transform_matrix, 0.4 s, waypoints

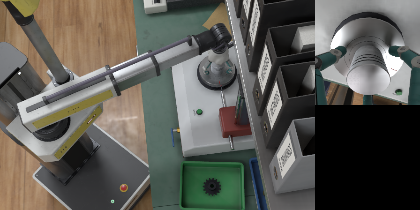R 389 658 991, -1 -1 -100, 64 -76 0, 88, tips 0 -52 146, 45 26 146, -45 26 146. Camera 889 -129 2646, -33 27 -91, 77 63 -9
matrix: 0.764 0.645 -0.009 0.389 0.645 -0.764 -0.008 0.658 -0.012 0.000 -1.000 0.991; gripper: 0.088; thumb: 0.000 -0.052 0.146; index: 0.045 0.026 0.146; middle: -0.045 0.026 0.146

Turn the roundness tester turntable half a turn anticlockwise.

matrix: 0.764 0.645 -0.009 0.389 0.645 -0.764 -0.007 0.658 -0.012 0.000 -1.000 0.983; gripper: 0.089; index: 0.046 0.026 0.146; middle: -0.046 0.026 0.146
